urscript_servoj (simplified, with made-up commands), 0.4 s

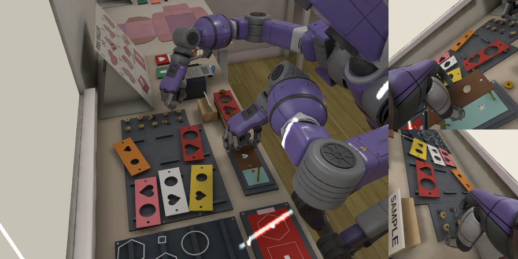R joints 110 69 -64 96 98 -65 -22, 563 -296 33, 0 0 -100, 71 71 0, 9, tips 17 30 106, 18 64 107, 7 44 74, -10 40 66. L joints 137 25 -86 132 66 -100 103, 437 0 77, 0 0 -100, -100 1 0, 37, tips 15 -11 125, 15 -81 126, 6 -44 70, -10 -40 62. Torso joints 247. Base. Camera 664 669 717, -12 -77 -63, -98 21 -7
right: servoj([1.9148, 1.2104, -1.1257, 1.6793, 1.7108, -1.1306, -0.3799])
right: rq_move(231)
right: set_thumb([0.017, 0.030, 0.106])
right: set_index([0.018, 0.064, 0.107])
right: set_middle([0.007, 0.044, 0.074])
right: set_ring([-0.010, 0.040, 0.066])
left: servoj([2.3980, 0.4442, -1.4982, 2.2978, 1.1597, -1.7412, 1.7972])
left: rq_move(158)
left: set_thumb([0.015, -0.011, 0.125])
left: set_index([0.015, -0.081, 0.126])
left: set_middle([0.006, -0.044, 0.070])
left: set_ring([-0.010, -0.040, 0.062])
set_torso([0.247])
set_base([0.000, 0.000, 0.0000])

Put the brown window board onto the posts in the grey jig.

right: servoj([1.8953, 1.2220, -1.1260, 1.6923, 1.7085, -1.0994, -0.3758])
right: set_thumb([0.018, 0.030, 0.106])
right: set_middle([0.007, 0.044, 0.075])
right: set_ring([-0.009, 0.040, 0.066])
left: servoj([2.3975, 0.4431, -1.4972, 2.2954, 1.1614, -1.7415, 1.7946])
left: rq_move(197)
left: set_thumb([0.015, -0.014, 0.125])
left: set_index([0.015, -0.078, 0.126])
